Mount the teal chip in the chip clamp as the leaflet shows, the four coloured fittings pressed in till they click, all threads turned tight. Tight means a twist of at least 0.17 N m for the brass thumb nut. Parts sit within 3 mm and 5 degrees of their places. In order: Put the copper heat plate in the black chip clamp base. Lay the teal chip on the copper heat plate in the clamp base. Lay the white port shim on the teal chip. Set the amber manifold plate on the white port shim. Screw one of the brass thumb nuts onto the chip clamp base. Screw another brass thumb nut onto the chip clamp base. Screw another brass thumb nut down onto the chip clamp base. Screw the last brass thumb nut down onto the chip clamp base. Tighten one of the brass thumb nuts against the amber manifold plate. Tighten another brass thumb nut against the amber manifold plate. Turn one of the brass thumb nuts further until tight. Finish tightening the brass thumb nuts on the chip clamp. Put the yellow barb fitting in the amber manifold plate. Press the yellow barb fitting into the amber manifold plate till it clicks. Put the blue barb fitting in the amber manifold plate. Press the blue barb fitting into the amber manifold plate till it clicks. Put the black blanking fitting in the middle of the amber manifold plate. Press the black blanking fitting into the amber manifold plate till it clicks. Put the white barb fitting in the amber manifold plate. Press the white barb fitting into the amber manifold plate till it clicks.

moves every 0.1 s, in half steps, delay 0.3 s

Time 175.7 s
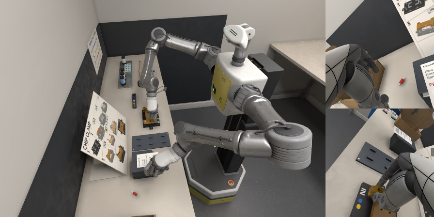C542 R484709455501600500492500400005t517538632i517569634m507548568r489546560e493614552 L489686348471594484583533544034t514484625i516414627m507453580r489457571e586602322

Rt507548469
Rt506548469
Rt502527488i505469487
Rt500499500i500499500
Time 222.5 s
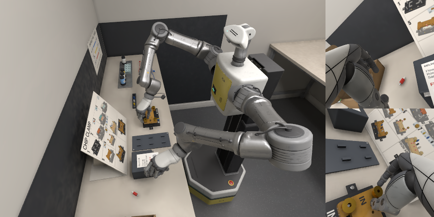C542 R468708452500600500431500428017t515528634i516574636m507547580r489543571e494601536 L489686347471594484583533544034t514484625i516414627m507453580r489457571e586602322

R501498501
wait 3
Rt500503500i500495500
R503500503500502500500t501504500i500494500
R503500503500506500500i500494499
R503498503499510501500t500504500i500495499
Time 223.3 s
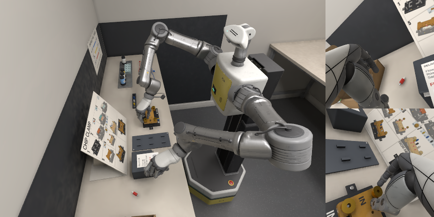C542 R468708452500600500431500428017t515528634i516574636m507547580r489543571e494601536 L489686347471594484583533544034t514484625i516414627m507453580r489457571e586602322

R503498503500520500500i500499500
R503498503500536500500t500501499i501497499
R503500500501558501500t500507498i501490497m500500498r500500498
R503498500501578501500t501513496i502484495m500500496r500500497e492512445
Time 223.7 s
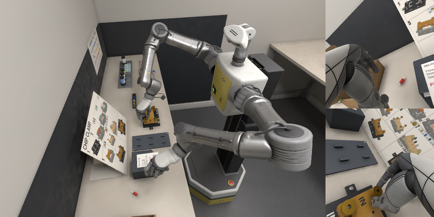C542 R468708452500600500427500432011t515532634i516569635m507547580r489543571e494601536 L489686347471594484583533544034t514484625i516414627m507453580r489457571e586602322

R503498500501594501500t501516496i502484495r500500497
R503498500501604501500t501515495m500500497r500500497
R503498500501608501500t501516495m500500497r500500497e495520406
R501498501500610500500t501516495m500500497r500500497
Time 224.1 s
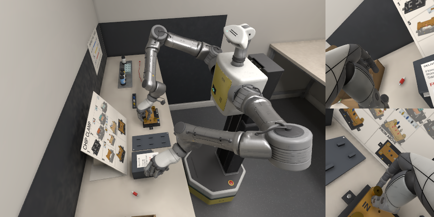C542 R468708452501600500404501470008t516533634i517566635m507547578r489543569e493603531 L489686347471594484583533544034t514484625i516414627m507453580r489457571e586602322

R501498501501610501500t501516495m500500497r500501497
R501498501501610501500t501516495m500500497r500501497
R501498501500610500500t501516495m500500497r500501497
R501498501500610500500t501516495m500500497
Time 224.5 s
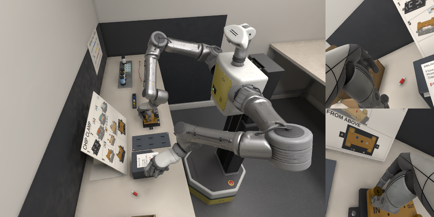C542 R468708452500600499411501545008t516533634i517566635m507548574r489544565e492607514 L489686347471594484583533544034t514484625i516414627m507453580r489457571e586602322

R500498500500610500500t501516495m500500497r500501498
R500498500500610500500t501516495m500501497
R499498501500612500500t501516495r500502499
R500498503500612500500t501515495e498548486
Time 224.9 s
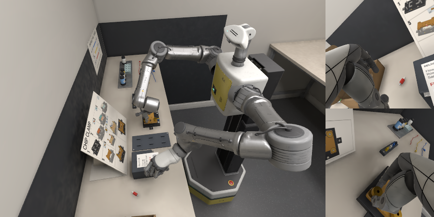C542 R468708452500600500468500595008t516533634i517566635m507548570r489545562e491617503 L489686347471594484583533544034t514484625i516414627m507453580r489457571e586602322

R500498503499610499500t501515495e497536497
R499498501499610501500t501515495
R498498504499610501500t501515496
R498498504497610500500t501514496
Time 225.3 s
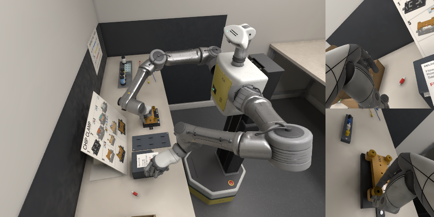C542 R468708452500600501545499589008t516533633i517566635m507549568r489547560e491628499 L489686347471594484583533544034t514484625i516414627m507453580r489457571e586602322

R498498504497610500500t501514496
R500498506497612500500t501514496
R500498506497612500500t501515496
R500496506497612500500t501515496
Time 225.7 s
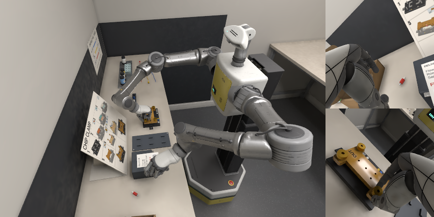C542 R468708452500600501595500532008t516534633i517567635m507549568r489547560e489634506 L489686347470594484583533544034t514484625i516414627m507453580r489457571e586602322

R500496506497610500500t501515496e505492608
R500498506497610500500t501515496
R500498506497612500500t501514496i503484495
R500498506496612501500t501514496
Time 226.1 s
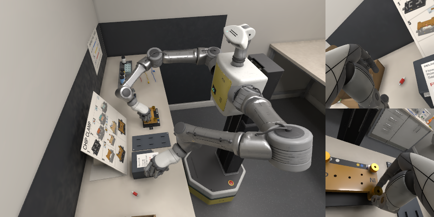C542 R468708452500600501590501456008t516534634i517567635m507549568r489547560e486637526 L489686347471594484583533544034t514484625i516414627m507453580r489457571e586602322

R501498504497612503500t501514496
R501496504499608501500t501514495
R503498503497594500500t501514495
R503498503496574501500t501514495
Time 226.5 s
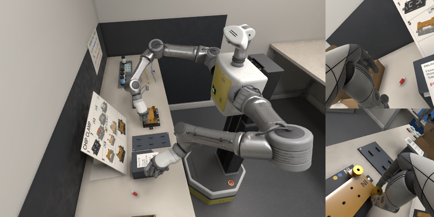C542 R468708452500600501533501405008t516534634i517567635m507549568r489547560e489631546 L489686347471594484583533544034t514484625i516414627m507453580r489457571e587603322

R503496503499544501500t501514496
Rt501515496i502485495
Rt501515496
R503496506499500501500t501515496
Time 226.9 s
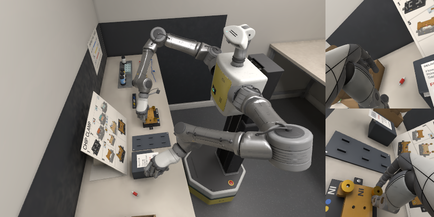C542 R468708452500600500473500404008t516533633i517566635m507549568r489547560e493611546 L489686347471594484583533544034t514484625i516414627m507453580r489457571e586603322

Rt502515496
Rt501514495
R503498503t501511497i501488496
Rt500504499i500496499
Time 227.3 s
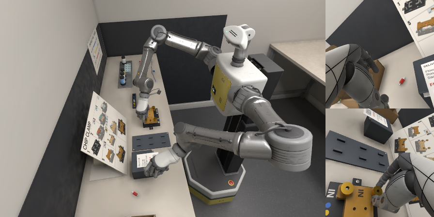C542 R468708452500600500470500405008t516534634i517567635m507549568r489547560e494606543 L489686347471594484583533544034t514484625i516414627m507453580r489457571e586603322

R503498503500498500500t500499500i500501500
R503498503500490500500
R501498501500484500500i501500500
R500500503500474500500t500499500i501500500
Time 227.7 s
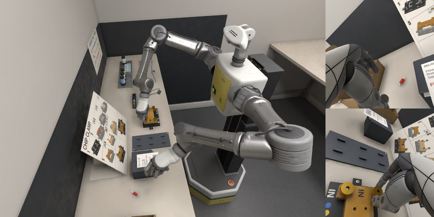C542 R468708452500600500470500405009t516533634i517567635m507549568r489547560e494606543 L489686347471594484583533544034t514484625i516414627m507453580r489457571e587603322

R500500503500460500500t499497500i500503500
R500500503500432500500t500496500i500504500
R501498501500404500500i500504500
R501500501500388500500t500499500i500502500m500499503r500499503
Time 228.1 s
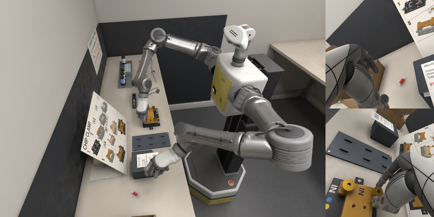C542 R468708452500600501484501401012t515532634i518570636m507549568r489547560e492613547 L489686347471594484583533544034t514484625i516414627m507453580r489457571e586603322

R501498501499384499500i499501500m500499507r500497506
R503498500499384499500t500499500m500498508r500497507
R504498499500384500500m499499508r500498507
R504498499501384501500m499500505
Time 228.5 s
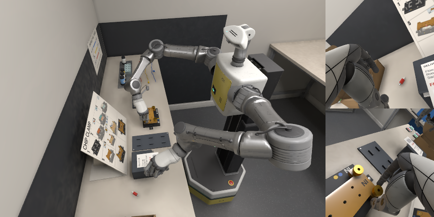C542 R468708452499600500550501414017t515528634i517574636m507548570r489546562e489632547 L489686347471594484583533544034t514484625i516414627m507453580r489457571e586603322

R503498500503384500500r500500503e499496364
R501498501504384502500m500501502
R503496500503384503500
R504498502503384503500m500500501
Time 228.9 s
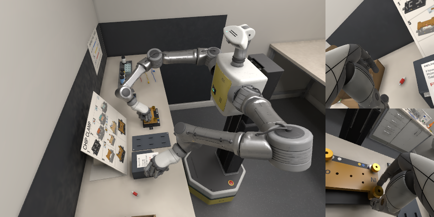C542 R468708452500600498598499478017t515528634i517574636m507547579r489543570e487639527 L489686347471594484583533544034t514484625i516414627m507453580r489457571e586603322

R501496501503384503500
R501496501504384504500
R501496501504384504500
R500498503503384503500
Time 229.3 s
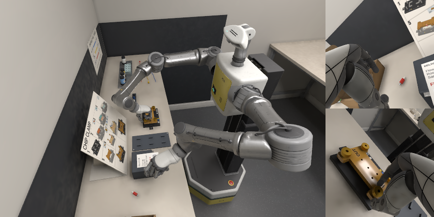C542 R468708452501600498582500557017t515528634i517574636m507547580r489543571e488635506 L489686347471594484583533544034t514484625i516414627m507453580r489457571e586602322

R500498503501384501500
R500496503500384503500
R501496504500384503500e508438514
R503496503500384503500
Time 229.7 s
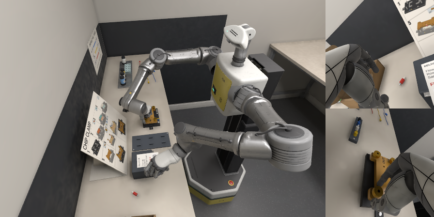C542 R468708452501600500524500597017t515528634i517574636m507547580r489543571e491625499 L489686347471594484583533544034t514484625i516414627m507453580r489457571e586602322

R503496503501386501500
R501498501500386500500
R501498501500386500500
R503498503500386500500e501468578
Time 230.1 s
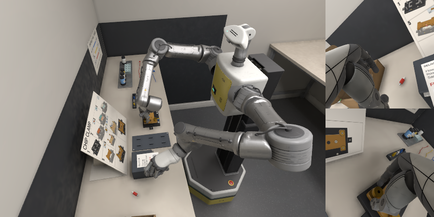C542 R468708452500600500436500577017t515528634i517574636m507547580r489543571e493612503 L489686347471594484583533544034t514484625i516414627m507453580r489457571e586602322

R503496503499386499500
R503496503499386499500e504484592
R501498504497390500500
R501498504497406500500e508490561
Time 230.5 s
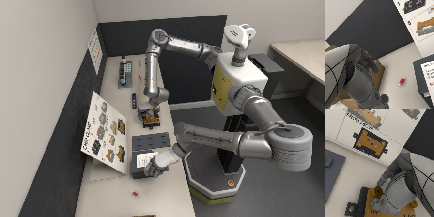C542 R468708452500600501401500515017t515528634i517574636m507547580r489543571e493604516 L489686347471594484583533544034t514484625i516414627m507453580r489457571e586602322

R498500504497426500500
R499498501497458500500
hold
hold
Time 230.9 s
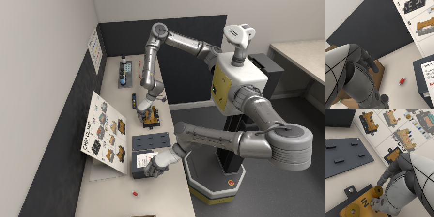C542 R468708452500600501419500442017t515527634i517574636m507547580r489543571e494601532 L489686347471594484583533544034t514484625i516414627m507453580r489457571e586602322

hold
Ri500497500
R500498503499502499500t501504501i500494500
R501498501499506499500i500494500
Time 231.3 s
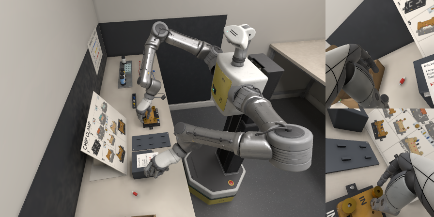C542 R468708452499600500431500428017t515528634i517574636m507547580r489543571e495599534 L489686347471594484583533544034t514484625i516414627m507453580r489457571e586602322

R503498503500510500500t501504500i500493499
R504500502500522500500t501505500i500496500
R504498502500536500500t500504499i500495499
R503498503500556500500t501509498i502490497m500500498r500500498
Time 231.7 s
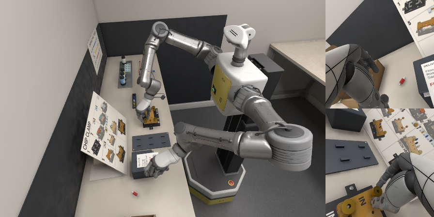C542 R468708452500600500429500430011t515530635i517569636m507547580r489543571e495599534 L489686347471594484583533544034t514484625i516414627m507453580r489457571e586602322

R501498501500576500500t501513496i502485495m500500496r500500497e492512447
R503500500501594501500t501516495i502483494r500500497
R503498500501606501500t501516495i502483494m500500497r500500497
R503498500501610501500t501517495m500500497r500500497
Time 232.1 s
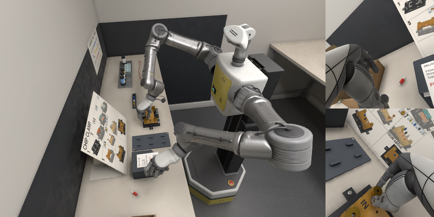C542 R468708452501600500411500455008t516533634i517567636m507547579r489544570e494602533 L489686347471594484583533544034t514484625i516414627m507453580r489457571e586602322

R501498501501610501500t501517495m500500497r500500497e498528409
R501498501503610500500t501517495i503485495m500500497r500501497
R503498500501610499500t501517495m500500497r500501497
R501498501500610500500t501517495m500500497r500501497
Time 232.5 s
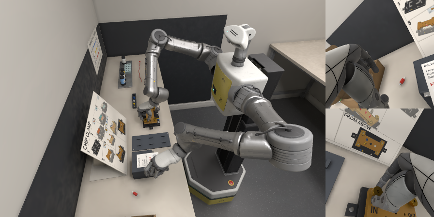C542 R468708452500600499404500527008t516533634i517566635m507547575r489544566e492605517 L489686347471594484583533544034t514484625i516414627m507453580r489457571e586602322

R500498500500610500500t501517495m500500497
R500498500500612500500t501517495m500500497r500501498
R500498500500612500500t501517495m500501498
R500498500500610500500t501516494m500501498r500502499
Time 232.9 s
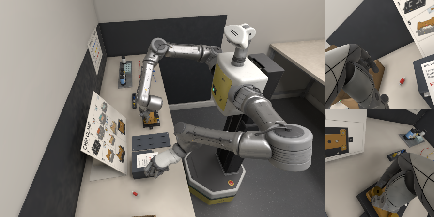C542 R468708452500600499450501587008t516533634i518566635m507547571r489545562e492613504 L489686347471594484583533544034t514484625i516414627m507453580r489457571e586602322

R499498501500610500500t501516494
R500498503500610500500t501516495
R500498503500610500500t501515496i502483494
R500498503499610501500t501515496
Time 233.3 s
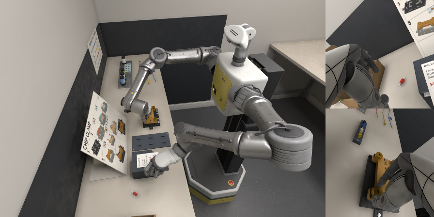C542 R468708452500600500526500597008t516533634i518566636m507548568r489546560e491624499 L489686347471594484583533544034t514484625i516414627m507453580r489457571e586602322

R498498504497610500500t501515495e487534553
R498498504497612500500t501515495
R498498504497612500500t501515495
R500498506497612500500t501515495
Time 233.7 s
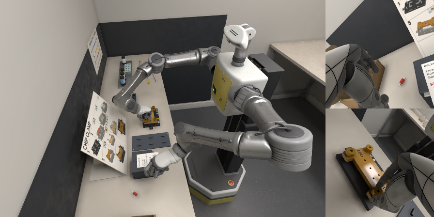C542 R468708452499600501586500550008t516534634i517566636m507548568r489547560e489635504 L489686347471594484583533544034t514484625i516414627m507453580r489457571e586602322

R500498506497610500500t501515495
R498496504497612500500t501515495
R498496504497612500500t501515496
R501498504497612500500t501515496e516474602
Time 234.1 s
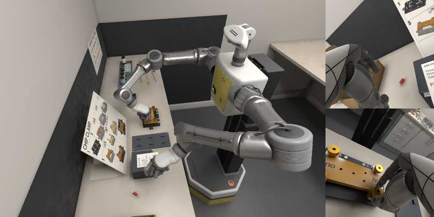C542 R468708452499600501597501475008t516534634i517567636m507548568r489547560e487638521 L489686347471594484583533544034t514484625i516414627m507453580r489457571e586602322

R501496504497612500500t501515496
R501496504497612500500t501515495
R501496504497608500500t501515495
R503496503497594503500t501515495
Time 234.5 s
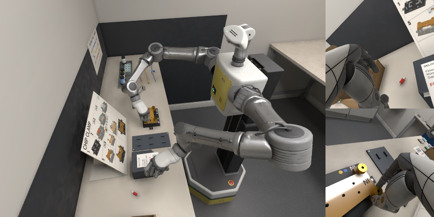C542 R468709452500600501550501414008t516534634i517567635m507548568r489547560e488635543 L489686347471594484583533544034t514484625i516414627m507453580r489457571e586602322

R503496503497574503500t501515495
R503496503499544501500t501515496
Rt501515495
Rt501515495
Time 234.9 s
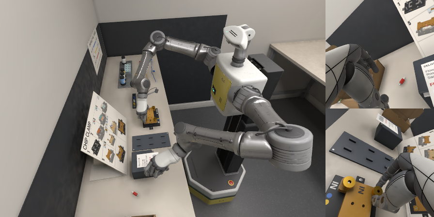C542 R468708452500600501482501402008t516534634i517567635m507548568r489547560e492618549 L489686347471594484583533544034t514484625i516414627m507453580r489457571e587603322

Rt502516495
Rt501511497i501487496
Rt500504499i500495499
R503496503500498500500t500499500i501500500
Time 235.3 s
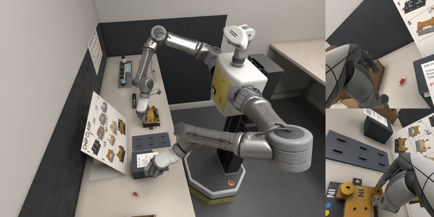C542 R468708452500600500470500405008t516534634i517567636m507548568r489547560e493608544 L489686347471594484583533544034t514484625i516414627m507453580r489457571e586603322

R503498503500490500500t500499500i501500500
R501498504500482500500t500499500i500500499
R500500503500474500500t500499500i500500499
R500500503500462500500t500497500i500502500
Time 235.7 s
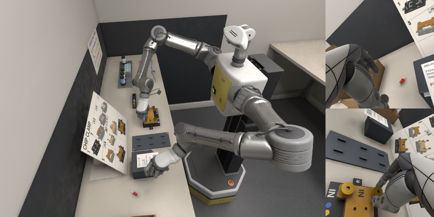C542 R468708452500600500471500404010t516532634i517568636m507548568r489547560e493608544 L489686347471594484583533544034t514484625i516414627m507453580r489457571e587603322

R501500501500432500500t499496500i500505500m500499503r500499503
R501498501500404500500t499496500i499505500m500499506r500497506
R503500503499388499500t499498500m500500506r500497507
R501498501499384499500i499500500m500500507r500498507
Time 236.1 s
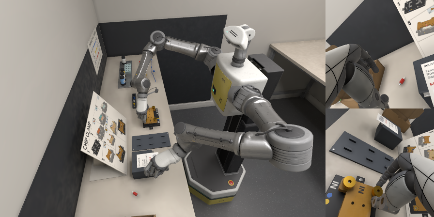C542 R468708452500600501489501401012t515531634i517570635m507548568r489547560e492618550 L489686347471594484583533544034t514484625i516414627m507453580r489457571e587603322

R503498500499384499500i500499500m500500502
R503498497500384500500m500500502r500500503
R503498500501384501500m500500502
R503496500503384503500r500500501
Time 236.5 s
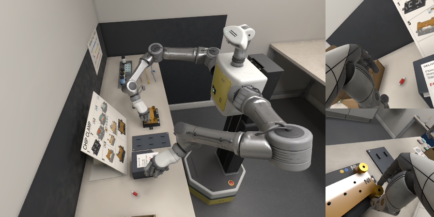C542 R468708453500600500567500426018t515527634i516575636m507547576r489543569e488637544 L489686347471594484583533544034t514484625i516414627m507453580r489457571e587603322

R503498500504384502500m500500502
R503498500504384502500m500500502
R501498501504384502500m500500502e516468400
R501496501503384503500
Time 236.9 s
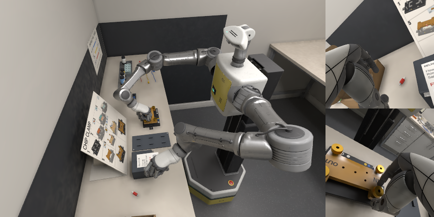C542 R468708452500600498600500499017t515527634i516574636m507547577r489543571e487640521 L489686347471594484583533544034t514484625i516414627m507453580r489457571e587603322

R501496501503384503500
R503498503501384504500m499500501
R501498504501384504500
R500498503501384504500m500500501
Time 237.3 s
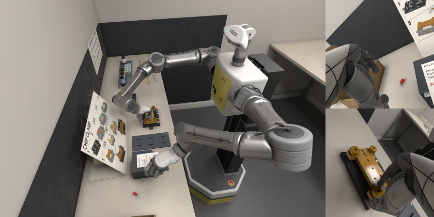C542 R468708452501600499569500573017t515527634i516574636m507547579r489543571e489634503 L489686347471594484583533544034t514484625i516414627m507453580r489457571e586602322

R500498503503384503500
R500496503501386501500
R501496501500386500500
R501496501499386501500
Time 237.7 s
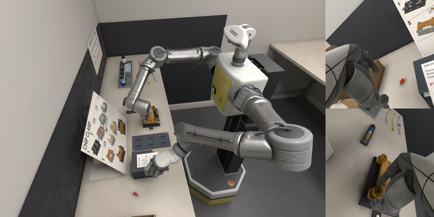C542 R468709452500600499503501600017t515527634i516574635m507547580r489543571e491623500 L489686347471594484583533544034t514484625i516414627m507453580r489457571e586602322

R503498503499386501500
R503498503500386500500e503458565
R503498503500386500500
R503496503500386500500
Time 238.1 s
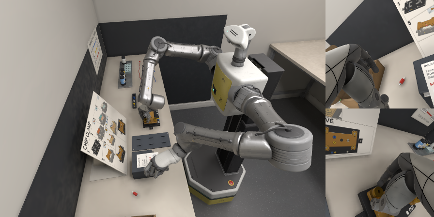C542 R468708452500600500422500562017t515527634i516574636m507547580r489543571e492611506 L489686347471594484583533544034t514484625i516414627m507453580r489457571e586602322

R501496504497386500500
R501498504497390500500e505490588
R501500504497406500500
R500498503499426499500
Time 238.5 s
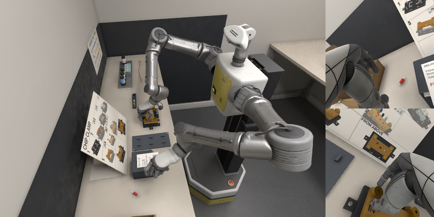C542 R468708452500600501401500484017t515527634i516574636m507547580r489543571e492604522 L489686347470594484583533544034t514484625i516414627m507453580r489457571e586602322

R499498501499458499500
hold
hold
hold
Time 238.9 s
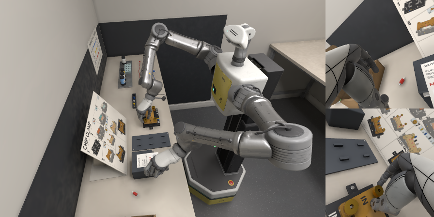C542 R468709452500600501429501429017t515527634i516574636m507547580r489543571e494601535 L489686347471594484583533544034t514484625i516414627m507453580r489457571e586602322

Rt500501500i500498500
Rt501504500i500495500
R501498501497506500500i500495500
R501498501500510500500t501504500i500495500
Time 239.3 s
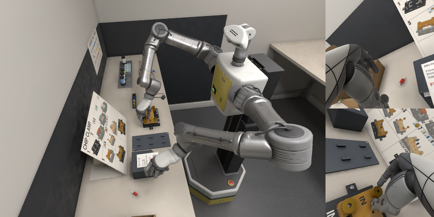C542 R468708452500600501431500428017t515527634i516574636m507547580r489543571e494601536 L489686347471594484583533544034t514484625i516414627m507453580r489457571e586602322

R503498503500522500500t500503500i500495500
R504498502500536500500i500496499m500500499
R504500502500558500500t500508498i501491497m500500497r500500497
R501500501500578500500t501514496i502485495m500500496e492512447
